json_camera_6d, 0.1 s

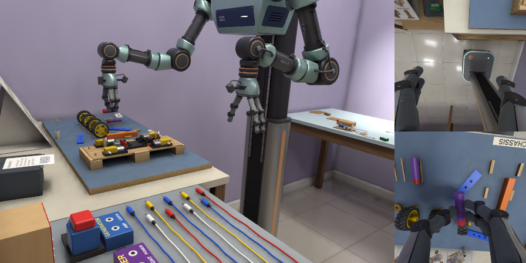R -368 -100 1299, -3 96 27, 67 22 -71, 12, tips 0 -14 145, 12 14 147, -12 14 146. L 153 -29 999, -4 96 27, -53 -24 81, 126, tips 0 75 145, 12 -74 147, -12 -74 147. Base. Camera 379, 4 -96 -27
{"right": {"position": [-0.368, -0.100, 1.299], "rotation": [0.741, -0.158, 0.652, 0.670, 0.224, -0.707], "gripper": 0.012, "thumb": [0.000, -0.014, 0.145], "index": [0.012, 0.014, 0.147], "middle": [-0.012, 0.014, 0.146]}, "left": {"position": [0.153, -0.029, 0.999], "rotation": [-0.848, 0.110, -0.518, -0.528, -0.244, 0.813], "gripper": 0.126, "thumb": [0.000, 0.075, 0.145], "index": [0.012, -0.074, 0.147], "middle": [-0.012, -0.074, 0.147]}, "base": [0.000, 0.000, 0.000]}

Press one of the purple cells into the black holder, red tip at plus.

{"right": {"position": [-0.368, -0.100, 1.301], "rotation": [0.741, -0.156, 0.653, 0.670, 0.224, -0.708], "gripper": 0.000, "thumb": [0.000, -0.005, 0.141], "index": [0.012, 0.004, 0.143], "middle": [-0.012, 0.007, 0.143]}, "left": {"position": [0.154, -0.030, 1.000], "rotation": [-0.848, 0.109, -0.519, -0.529, -0.244, 0.813], "gripper": 0.126, "thumb": [0.000, 0.075, 0.145], "index": [0.012, -0.074, 0.147], "middle": [-0.012, -0.074, 0.147]}, "base": [-0.002, 0.055, 0.079]}
